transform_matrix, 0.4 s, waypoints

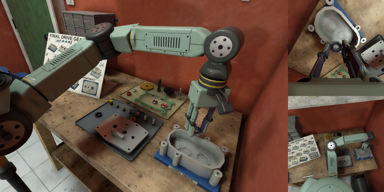R 714 -162 117, -1 0 -100, -94 33 1, 34. Base. Camera 410 -372 432, 40 74 -54, 89 -46 4
matrix: -0.333 -0.943 -0.007 0.714 -0.943 0.333 0.003 -0.162 -0.001 0.008 -1.000 0.117; gripper: 0.034
base: 0.000 0.000 0.000

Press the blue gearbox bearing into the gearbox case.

matrix: -0.486 -0.874 -0.007 0.713 -0.874 0.486 -0.002 -0.214 0.005 0.005 -1.000 0.108; gripper: 0.026
